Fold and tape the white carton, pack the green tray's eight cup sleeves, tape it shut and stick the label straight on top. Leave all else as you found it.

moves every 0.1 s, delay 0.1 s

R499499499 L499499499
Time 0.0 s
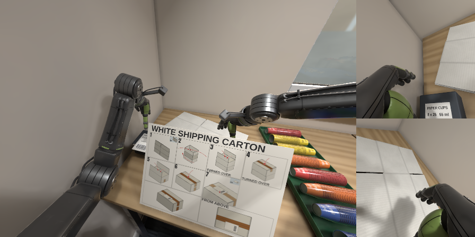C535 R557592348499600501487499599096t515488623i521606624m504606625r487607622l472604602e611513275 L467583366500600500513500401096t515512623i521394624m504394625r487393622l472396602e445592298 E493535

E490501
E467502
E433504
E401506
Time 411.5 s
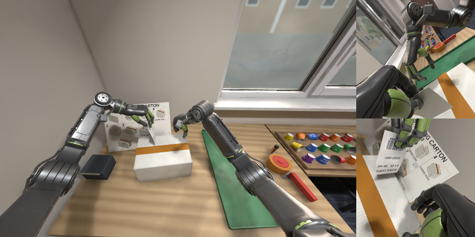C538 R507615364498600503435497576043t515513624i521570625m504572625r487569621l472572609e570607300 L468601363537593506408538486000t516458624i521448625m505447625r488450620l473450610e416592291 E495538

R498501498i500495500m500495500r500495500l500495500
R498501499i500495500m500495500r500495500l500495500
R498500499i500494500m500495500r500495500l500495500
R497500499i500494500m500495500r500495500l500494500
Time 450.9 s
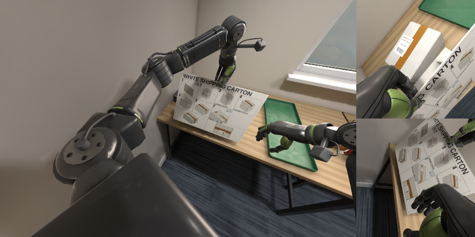C548 R591605310498600504455496589040t515520625i521574626m504574626r487575622l472577609e607597225 L558581378478594473441465427000t514456623i516443624m504446624r488450619l473446609e486553349 E545547

L500504498499500498500
L499510499498500496500
L499515499498500496500e491509502
L499517499499500496500
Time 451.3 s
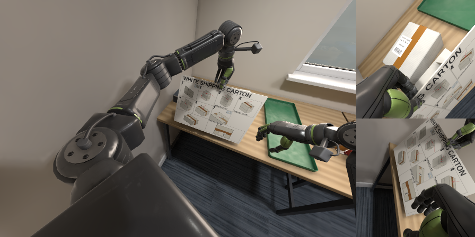C548 R591605310498600504455495589040t515520625i521574626m504574626r487575622l472577609e606597225 L558585378482594471439466428000t514456623i516443624m504446624r488451619l473446609e484555349 E545547

L499517497499500498500
L499515496
L500512497501500499500
L501508500502500499500
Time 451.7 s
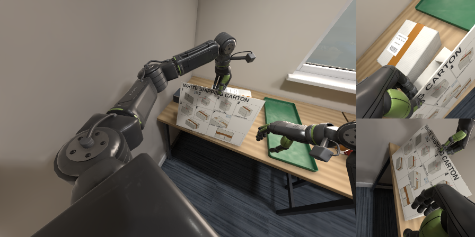C548 R591605310498600504455496589040t515520625i521574626m504574626r487575622l472577609e607597225 L558593377484594470438467429000t514456623i516443624m504446624r488451619l473446609e481559350 E545547

L503506506503500498500
L504506512505500497500
L506509516506499495500t498472485i504518492r501503498
L507511517506499495500
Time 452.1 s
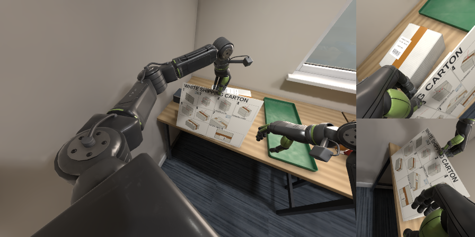C548 R591605310498600504455495589040t515520625i521574626m504574626r487575622l472577609e607597225 L560596382489596476437474427000t514456623i517443624m504446624r488450620l473446609e480561350 E545547

L507511516506500495500i501516493
L506511513506500495500t497471484i494508496m500509495
L504505509505500496500
L502503504503500498500t498478489i497508497m501508496r500504498
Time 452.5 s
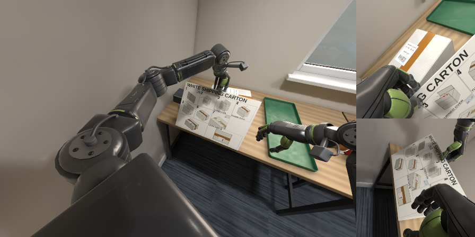C548 R591605310498600504455496589040t515520625i521574626m504574626r487575622l472577609e607597225 L564600390496599485436486425000t514455623i523440625m503445624r488447620l473446609e480564349 E545547

Lt500494498i500504499m501504499r500502499
Lt501503501i503501500m501500500r500500499l500499500
Lt501505501i503499500m500498500r500498500l500496500
Lt500505500i503496500m500496499r500495500l500494500
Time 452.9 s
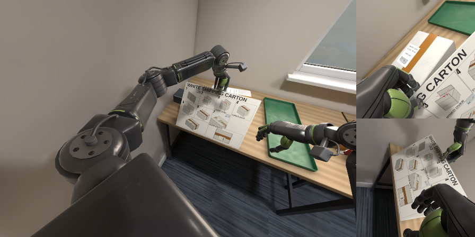C548 R591605310498600504455496589040t515520625i521574626m504574626r487575622l472577609e607597225 L564601391497599486436487424002t516460624i525440625m504445625r488447620l473445609e480565350 E545547

Lt499515500i501488500m500489500r500490501l498487501
Lt499516500i497492501r500490501l499489501
Li496498500m500493501r500491501l500491500
Lt500503500i496502500r500494501
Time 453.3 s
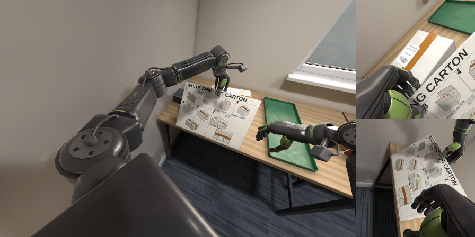C548 R591604310498600504454495589040t515520625i521574626m504574626r487575622l472577609e607597225 L564601390497599486436487424028t515475624i524431626m504434625r488436621l472432610e480565349 E545547

hold
Lm500499500
Li499500500
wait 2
L502492503495498505500t500507500i500493500m500493500r500493500l500493500
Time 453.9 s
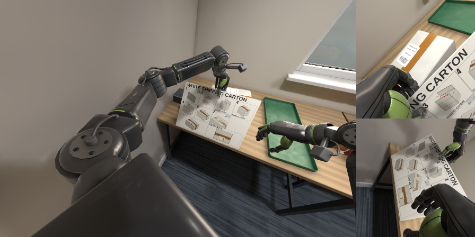C548 R591605310498600504455496589040t515520625i521574626m504574626r487575622l472577609e607597225 L564601390497599486436487424027t515474624i521433625m504433625r488432622l473430609e480565349 E545547

L505485507491497509500
L506476506498496504500
L503471503508494498500t500502500
L496468494514494494500e478492505
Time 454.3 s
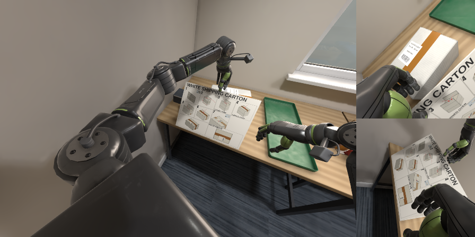C548 R591605310498600504455495589040t515520625i521574626m504574626r487575622l472577609e606597225 L565593393492598483442482420040t515481624i521426625m504426625r488426622l473423609e487559348 E545547

L491467483514495493500t500505500i500495500m500495500r500495500l500495500e472493506
L487466476508496496500e478491504
L486469471t500505500i500495500m500495500r500494500l500495500e486491502
L484473465500500500500t500505500i500496500m500496500r500495500l500496500e484492501
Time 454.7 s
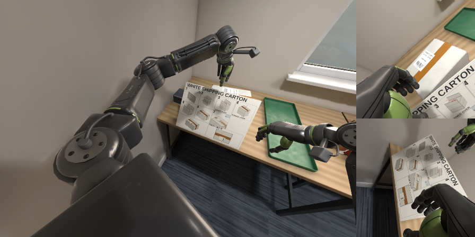C548 R591605310498600504454496589040t515520625i521574626m504574626r487575622l472577609e607598225 L562581387499600496446497416048t515485624i521422625m504421625r488421622l473419609e479556350 E545547

L483481462m500497500e482495501
L487491474i500498500l500498500
hold
L500500498
